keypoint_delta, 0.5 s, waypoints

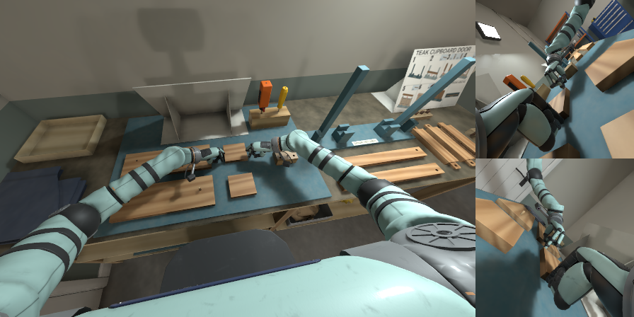R 60 572 396, -44 90 6, -89 -44 13, 0, tips 18 37 68, 15 40 104, 5 37 62. L -62 572 375, 39 90 21, -79 44 -42, 0, tips 18 -37 68, 15 -40 105, 5 -37 62. Base. Head -10 52. Camera 596, 1 83 56, 100 -1 0

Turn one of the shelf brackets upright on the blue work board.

R491501497502502498502502498t500500500i499501500m500500500 L511499499498502498498502498t501499500i500500500m500500500 B500500499 E501500
